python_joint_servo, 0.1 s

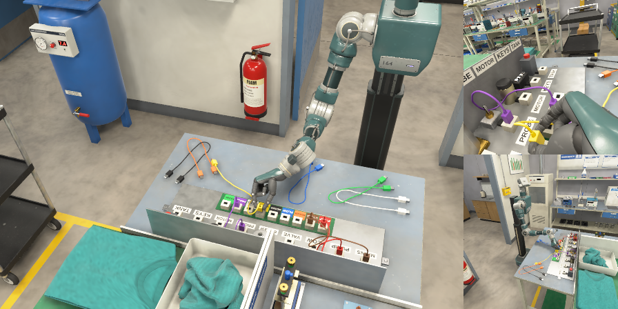R joints 15 11 0 88 -31 -63 110, 640 -341 865, 73 0 -69, 2 -100 2, 5, tips 16 32 124, 16 60 125, 6 45 62, -10 44 55, -22 42 50. Torso joints 749. Base. Camera 1566 -58 2003, -68 -27 -68, -33 94 -5
arm.servo_j([0.269, 0.197, -0.007, 1.535, -0.543, -1.097, 1.924])
arm.gripper.move(0.005)
arm.move_thumb(0.016, 0.032, 0.124)
arm.move_index(0.016, 0.060, 0.125)
arm.move_middle(0.006, 0.045, 0.062)
arm.move_ring(-0.010, 0.044, 0.055)
arm.move_little(-0.022, 0.042, 0.050)
torso.move(0.749)
base.move(0.000, 0.000, 0.000)

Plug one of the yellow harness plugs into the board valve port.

arm.servo_j([0.267, 0.195, -0.006, 1.521, -0.549, -1.083, 1.933])
arm.gripper.move(0.000)
arm.move_thumb(0.017, 0.047, 0.120)
arm.move_index(0.018, 0.045, 0.120)
arm.move_middle(0.006, 0.046, 0.062)
arm.move_ring(-0.010, 0.043, 0.056)
arm.move_little(-0.022, 0.043, 0.050)
